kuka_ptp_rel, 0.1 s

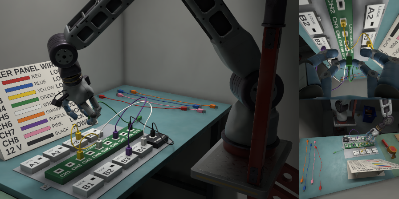R joints -36 32 102 -22 60 54, 748 232 136, 4 -38 -92, 100 -6 7, 46, tips 18 -30 130, 18 32 130, -18 13 145, -18 -14 145. Torso joints 391. Base. Camera 50 986 533, 50 -81 -31, -85 -53 1

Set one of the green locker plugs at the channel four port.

PTP_REL {A1 -1.10, A2 3.05, A3 -0.70, A4 -0.55, A5 0.16, A6 0.19}
GRIP(46.2)
